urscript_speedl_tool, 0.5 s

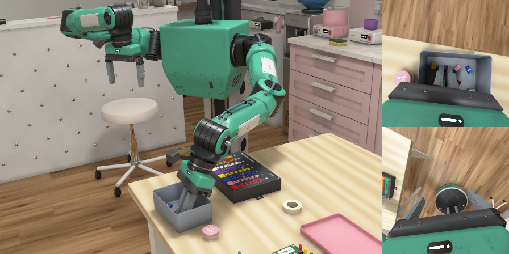R -233 367 1397, 0 100 0, -86 0 51, 110. L -57 594 949, -40 90 -17, -40 0 92, 10. Camera 1414, -2 36 93, 100 6 0

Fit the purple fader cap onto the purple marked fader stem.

speedl(in_tool([0.001, 0.000, 0.001, 0.00, 0.00, 0.00]), a=5) # right
rq_move(0) # right
speedl(in_tool([0.031, 0.003, -0.077, 0.00, 0.00, 0.00]), a=5) # left
rq_move(255) # left
